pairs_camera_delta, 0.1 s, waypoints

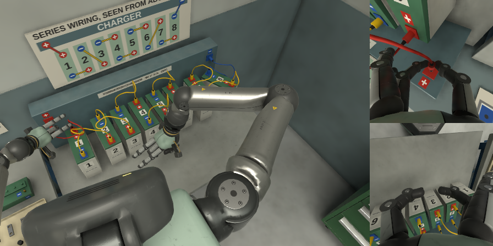R -95 125 1046, -31 66 68, -80 20 -56, 25, tips 0 -23 129, 23 101 131, 0 21 131, -23 102 129. L -565 34 1139, 3 -26 97, -82 55 17, 9, tips 0 15 144, 23 -80 145, 0 -12 146, -23 -84 143. Base. Camera 1918, 2 -57 -82

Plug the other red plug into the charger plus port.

R: position x=+0 y=+0 z=-1 rotation rx=+0.3 ry=+0.0 rz=-0.1 grip=+1 thumb thumb_x=+0 thumb_y=+0 thumb_z=+0 index index_x=+0 index_y=+2 index_z=-2 middle middle_x=+0 middle_y=+1 middle_z=+0 ring ring_x=+0 ring_y=+0 ring_z=+0 | L: position x=-7 y=-13 z=+9 rotation rx=+0.1 ry=+0.4 rz=-1.3 grip=-9 thumb thumb_x=+0 thumb_y=-21 thumb_z=-10 index index_x=+0 index_y=+0 index_z=+0 middle middle_x=+0 middle_y=+31 middle_z=-17 ring ring_x=+0 ring_y=-5 ring_z=-4 | base forward=+0 left=+0 turn_left=+0.0
